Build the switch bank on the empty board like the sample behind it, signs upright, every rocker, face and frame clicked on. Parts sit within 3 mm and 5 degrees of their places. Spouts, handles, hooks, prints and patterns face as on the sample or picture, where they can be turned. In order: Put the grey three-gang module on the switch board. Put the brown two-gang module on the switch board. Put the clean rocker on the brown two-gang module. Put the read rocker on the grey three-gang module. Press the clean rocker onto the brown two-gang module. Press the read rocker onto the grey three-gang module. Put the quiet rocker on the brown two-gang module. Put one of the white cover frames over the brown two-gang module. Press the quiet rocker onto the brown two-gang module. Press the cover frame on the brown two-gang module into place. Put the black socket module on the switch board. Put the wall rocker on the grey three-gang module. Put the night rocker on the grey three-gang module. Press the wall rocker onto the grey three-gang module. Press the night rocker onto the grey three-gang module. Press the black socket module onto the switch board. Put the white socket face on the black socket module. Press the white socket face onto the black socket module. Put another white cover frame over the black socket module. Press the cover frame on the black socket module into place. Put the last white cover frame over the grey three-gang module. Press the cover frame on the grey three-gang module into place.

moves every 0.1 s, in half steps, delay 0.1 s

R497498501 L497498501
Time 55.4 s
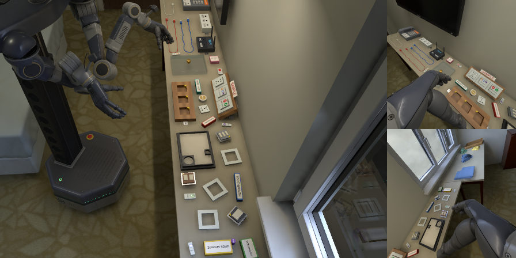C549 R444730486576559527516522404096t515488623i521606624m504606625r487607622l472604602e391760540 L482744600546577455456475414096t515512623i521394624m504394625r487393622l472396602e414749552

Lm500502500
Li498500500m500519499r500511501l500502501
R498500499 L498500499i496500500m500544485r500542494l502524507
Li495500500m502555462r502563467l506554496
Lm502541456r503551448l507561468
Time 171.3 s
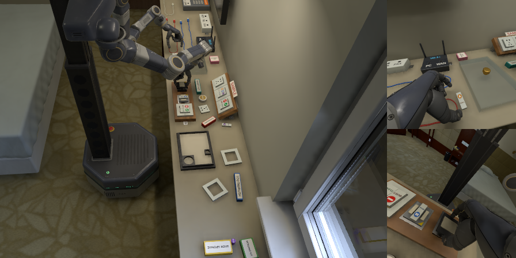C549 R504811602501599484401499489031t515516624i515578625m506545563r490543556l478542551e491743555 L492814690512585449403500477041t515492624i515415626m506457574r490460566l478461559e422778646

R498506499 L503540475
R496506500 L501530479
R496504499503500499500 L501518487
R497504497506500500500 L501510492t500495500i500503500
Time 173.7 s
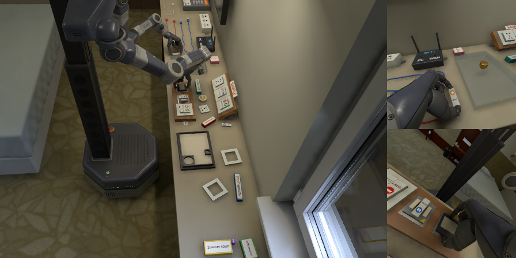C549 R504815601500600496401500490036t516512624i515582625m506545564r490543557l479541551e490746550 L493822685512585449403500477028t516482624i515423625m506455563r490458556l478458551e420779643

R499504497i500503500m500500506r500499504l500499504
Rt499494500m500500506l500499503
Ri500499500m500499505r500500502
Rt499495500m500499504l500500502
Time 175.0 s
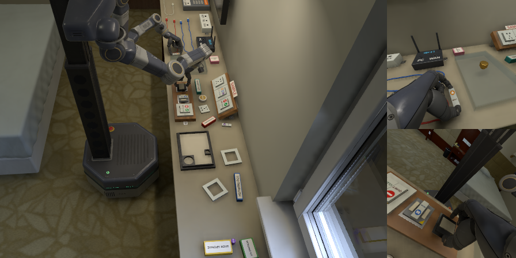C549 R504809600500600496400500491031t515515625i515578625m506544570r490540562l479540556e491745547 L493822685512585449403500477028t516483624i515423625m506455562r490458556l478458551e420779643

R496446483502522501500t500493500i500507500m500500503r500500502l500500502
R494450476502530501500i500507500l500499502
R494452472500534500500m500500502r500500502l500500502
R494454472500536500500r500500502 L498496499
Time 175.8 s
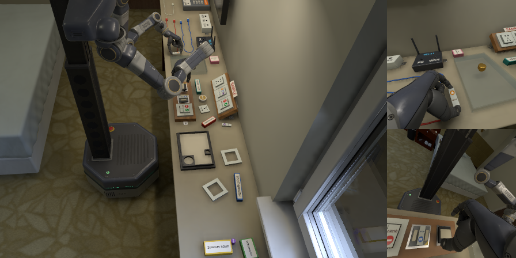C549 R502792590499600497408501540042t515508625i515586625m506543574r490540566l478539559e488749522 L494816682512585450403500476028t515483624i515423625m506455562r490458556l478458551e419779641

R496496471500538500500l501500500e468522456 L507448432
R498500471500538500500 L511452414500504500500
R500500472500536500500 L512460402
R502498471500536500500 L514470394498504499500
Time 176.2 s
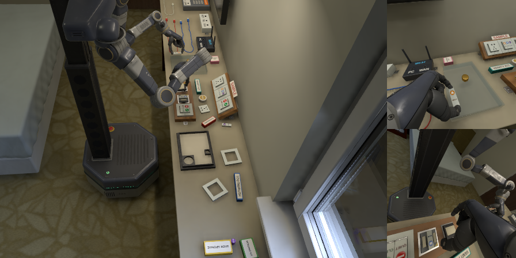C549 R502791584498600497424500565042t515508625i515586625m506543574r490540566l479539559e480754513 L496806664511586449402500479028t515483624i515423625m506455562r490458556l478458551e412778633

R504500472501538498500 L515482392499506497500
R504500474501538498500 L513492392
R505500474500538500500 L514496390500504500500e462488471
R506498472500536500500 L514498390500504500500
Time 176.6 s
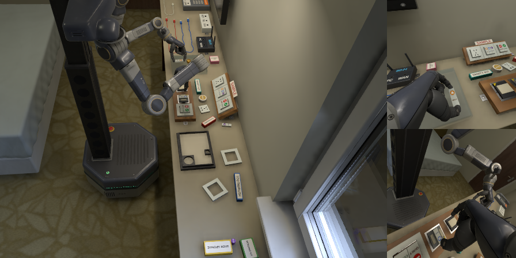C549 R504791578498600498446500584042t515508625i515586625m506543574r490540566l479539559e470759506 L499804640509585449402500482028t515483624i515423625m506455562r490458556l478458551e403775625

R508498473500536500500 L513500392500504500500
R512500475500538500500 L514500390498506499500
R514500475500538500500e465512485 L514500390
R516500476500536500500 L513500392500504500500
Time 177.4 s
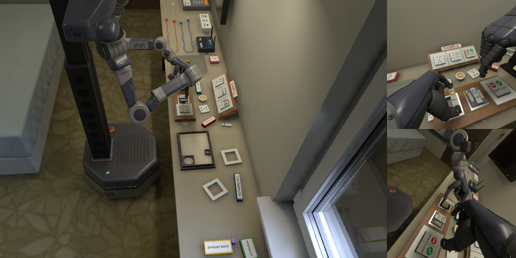C549 R511791566498600500500500600042t515508625i515586625m506543574r490540566l479539559e454766503 L506805593506586449401500489028t515483624i515423625m506455562r490458556l478458551e400776631

R526500478498536499500 L505510442
R528498476498536499500 L502508460
R528498476500538500500 L502504477
R530498477501538498500 L500502489
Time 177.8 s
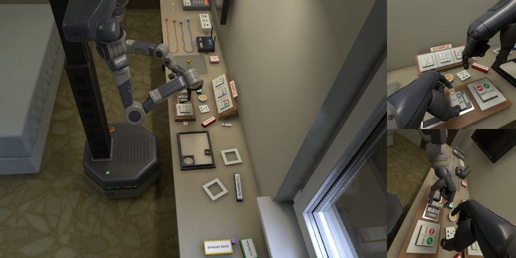C549 R517791561498600500529500596042t515508625i515586625m506543574r490540566l479539559e450768505 L507807584505585448400500490028t515483624i515423625m506455562r490458556l478458551e405777635

R532498478499538497500
R534498477498538499500
R536500477500536500500
R538500478500536500500
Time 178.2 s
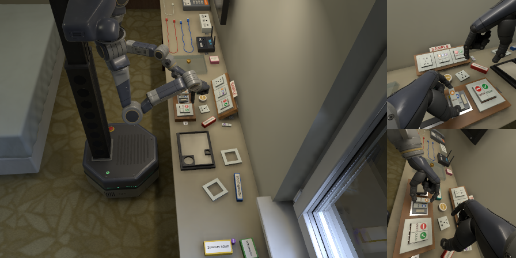C549 R525791555498600500555500584042t515508625i515586625m506543574r490540566l479539559e448770506 L507807583505585448401500490028t515483624i515423625m506455562r490458556l478458551e405777635

R540500479498538499500
R542498480499538497500
R542498480499538497500
R544498480498538499500e517492496
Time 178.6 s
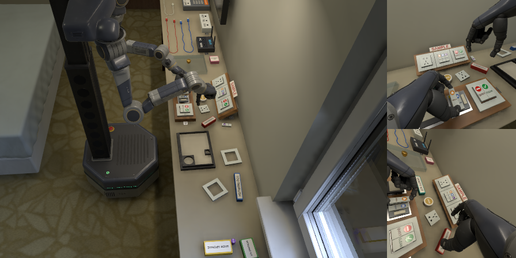C549 R535791550499600500577500564042t515508625i515586625m506543574r490540566l479539559e450769507 L507807583505585448401500490028t515483624i515423625m506455562r490458556l478458551e405777635

R546500479500538500500
R549502478500536500500
R548504480499536497500
R548514480499538497500
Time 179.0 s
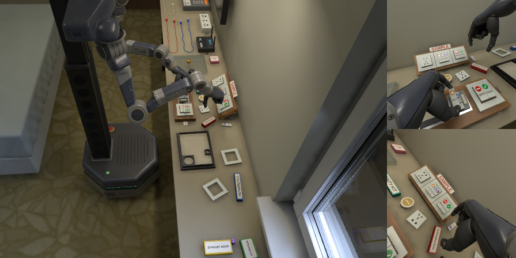C549 R546792545499600500592500540042t515508625i515586625m506543574r490540566l479539559e455767507 L507807583505585448401500490028t515483624i515423625m506455562r490458556l478458551e405777635

R548526480498538499500
R550536480498538499500
R550544480498536499500
R548546480499534497500
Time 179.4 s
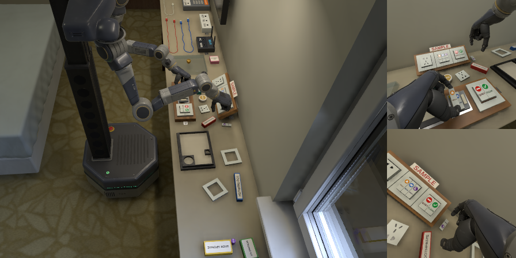C549 R558800541499600500599501513042t515508625i515586625m506543574r490540566l479539559e461766510 L507807583505585448401500490028t515483624i515423625m506455562r490458556l478458551e405777635

R543542482499532497500
R530532488500524500500
R520518493500516500500
R508508497
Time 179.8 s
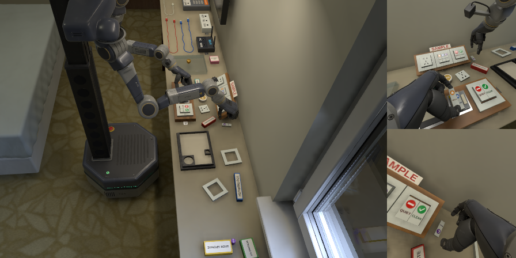C549 R565807537499600500600501494042t515508625i515586625m506543574r490540566l479539559e466765512 L507807583505585448401500490028t515483624i515423625m506455562r490458556l478458551e405777635

R500500500499502497500
hold
hold
R497500501
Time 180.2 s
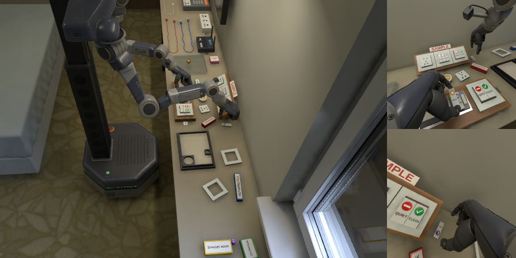C549 R566807537500600500600500493042t515508625i515586625m506543574r490540566l479539559e465765512 L507807583505585448401500490028t515483624i515423625m506455562r490458556l478458551e405777635

hold
hold
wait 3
R499498504 L499498504
hold
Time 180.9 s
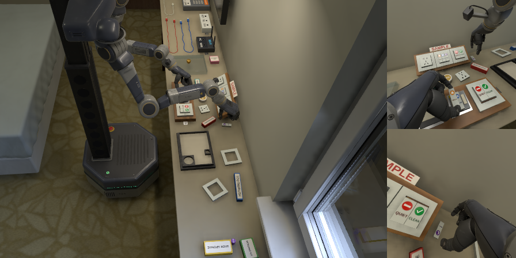C549 R566807537500600500600500493042t515508625i515586625m506543574r490540566l479539559e465765513 L507807584505585448401500490028t515483624i515423625m506455562r490458556l478458551e405777635

Lt500482497r500499500
hold
L497500501
hold
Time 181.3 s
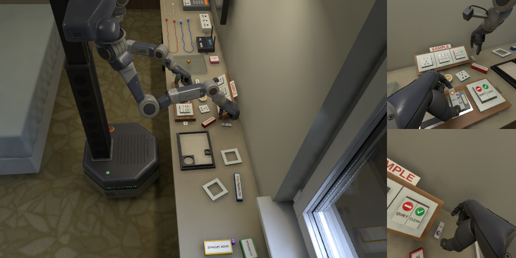C549 R566807538500600500600500493042t515508625i515586625m506543574r490540566l479539559e466765513 L507807584505585448401500490028t514482624i515423625m506455562r490457556l478458551e405777635

hold
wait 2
R497510501 L493506506
R497524501 L490510509499498502500
R495538502500502500500e497502501 L492510505
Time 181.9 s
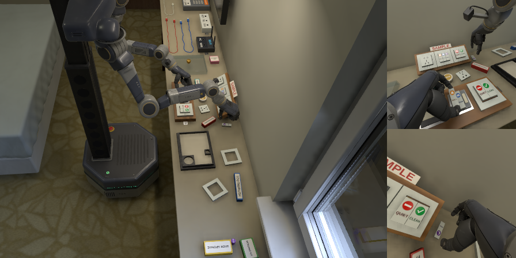C549 R566810538500600500600500493042t515508625i515586625m506543574r490540566l479539559e465765513 L506808585505585448401499489028t514482624i515423625m506455562r490457556l478458551e403776633

R496546500 L497508503
R496544500 L497510501
R497536501 L498512499
R497522501 L498512499
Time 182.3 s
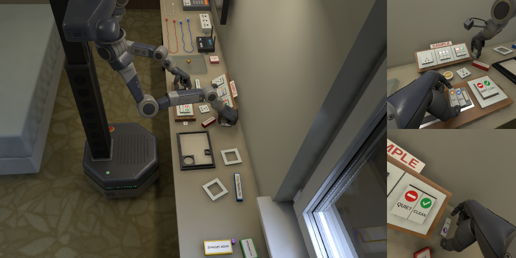C549 R565820538500600500600500492042t515508625i515586625m506543574r490540566l479539559e464766514 L506811585505585448401499489028t514482624i515423625m506455562r490457556l478458551e402776633

R497512501t500503500i500496500 L498510499
Rt500511500i500488500 L498508499
L498506499
R497500501t500499500i500499500
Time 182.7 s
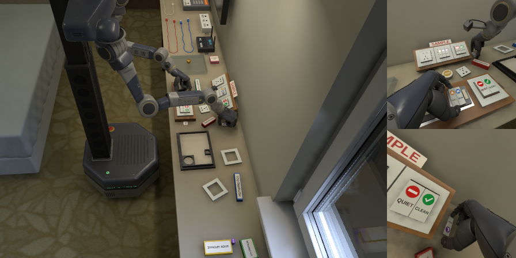C549 R565821538500600500600500492030t515515625i515578626m506543574r490540566l479539559e464766514 L506813584505585448401499489028t514482624i515423625m506455562r490457556l478458551e402776633

Rt500504499i500495499m500500499r500500499
Rt501511498i501489498m500500497r500500497l500500497 L497500501
Rt501518497i502482497
Rm500500497r500500497
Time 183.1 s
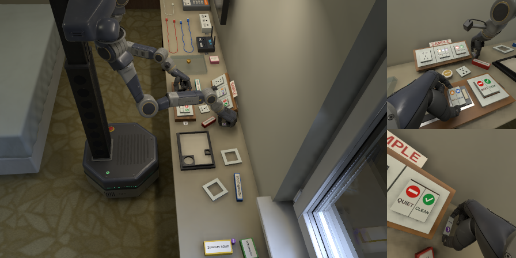C549 R565821538500600500600500492029t515517624i515577625m506543572r490540563l479539557e464766514 L506813584505585448401499489028t514482624i515423625m506455562r490457556l478458551e402776633

Rt501517498i502481497m500500497r500500497l501501498
Rm500500497l501501498
Rt501517497i502482497m500500497r500500497l501501498
Rm500500497l500500498 Lt502487498i502513498
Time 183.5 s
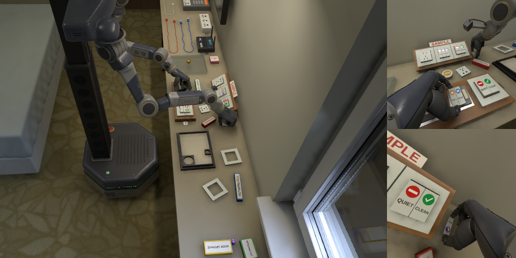C549 R565821538500600500600500492028t515517624i515576625m506544568r490540560l479540555e464766514 L506813584505585448401499489028t514482624i515423625m506455562r490457556l478458551e402776633

Rm500500497r500501497l500500498 Lt501496500i501504500
Lt500501500i500499500
Rm500500497r500501498l500501498 Lt499502500i499498500
Lt499503500i499497500
Lt500504500i500496500
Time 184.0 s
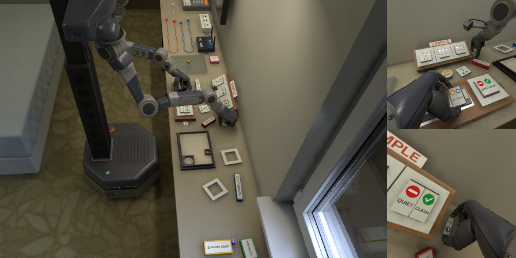C549 R565821538500600500600500492028t515517624i515576625m506544564r490541557l479541552e464766514 L506813584505585448401499489032t515485624i515421626m506455562r490457556l478458551e402776633

Rm500501499r499501499l500501499 Lt500506500i500495500m500501505r500501502l500502504
Lt500504500i500497500m500502507r500502506l500501503
Lt500502500i500499500m500501508r500501504l501502506
Lm500500506l500500503
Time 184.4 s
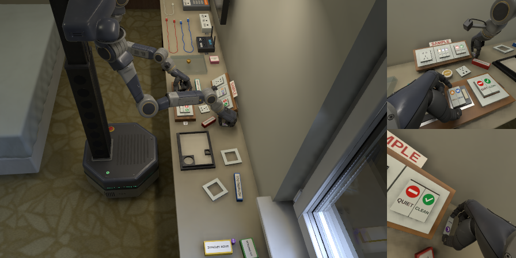C549 R565821538500600500600500492029t515517624i515576625m506544563r490542556l478542551e464766514 L506813584505585448401499489038t514490624i514416626m506456568r490459560l478459554e402776633

Lm500500505r500500502l500500503
R497496501 L499494502l500500502
R497488501 L499488502r500500502
R500476500 L497482501r500500502
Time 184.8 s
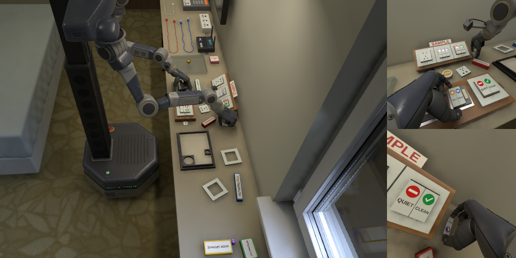C549 R565821538500600500600500492029t515517624i515576625m506545563r490542556l478542551e464766514 L506812584505585448401499489038t515490624i515416626m506457574r490459562l478460558e402776633

R500466500 L497480501502500501500r500500502l501500501
R497464501 L496488499508500501500r500500502
R499466502 L499494497515500501500t500496500i500503500r500501502l501501501
R500474500 L500496496525502503500t500488500i500511500l500501501
